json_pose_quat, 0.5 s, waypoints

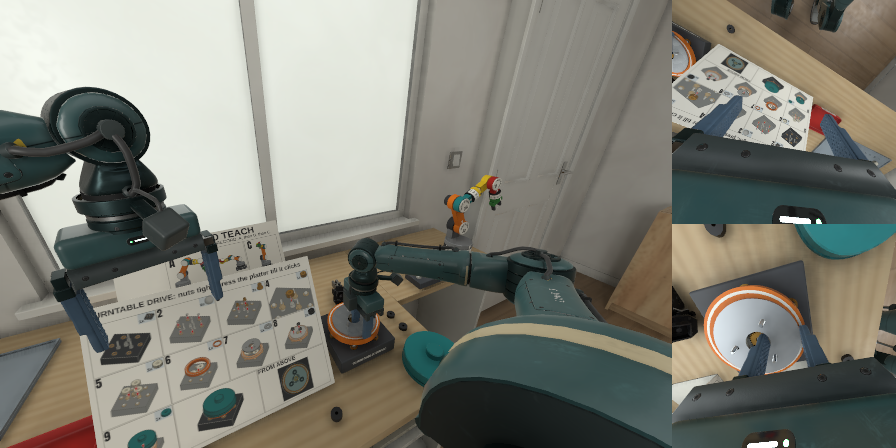R 402 -426 84, 0 0 -100, -96 28 0, 42. L 412 -65 356, 0 0 -100, 0 100 0, 110. Base. Camera 98 -62 575, 68 -62 -40, -67 -74 0
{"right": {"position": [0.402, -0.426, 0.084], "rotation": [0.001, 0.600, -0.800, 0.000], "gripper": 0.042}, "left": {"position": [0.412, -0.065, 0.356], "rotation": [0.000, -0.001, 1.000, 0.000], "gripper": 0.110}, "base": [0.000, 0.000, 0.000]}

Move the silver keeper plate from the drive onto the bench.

{"right": {"position": [0.374, -0.420, 0.125], "rotation": [0.001, 0.690, -0.724, 0.000], "gripper": 0.034}}
